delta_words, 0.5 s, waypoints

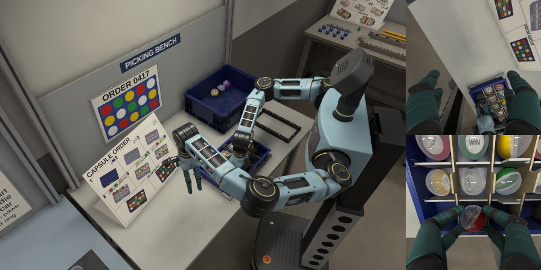R 157 1098 815, 0 100 0, 66 -1 75, 29, tips 19 -23 131, 19 23 131, -19 23 131, -19 -23 131. L -56 911 660, 0 100 0, -40 0 92, 112, tips 18 66 131, 19 -66 131, -19 -66 131, -19 66 131. Base. Camera 1160, 0 72 69, 100 0 0

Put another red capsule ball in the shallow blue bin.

R right 1 down 5 tipaway 0 open 7t500496500i500505500m500505500r500495500 L right 0t500500500i500500500m500500500r500500500 B500500500
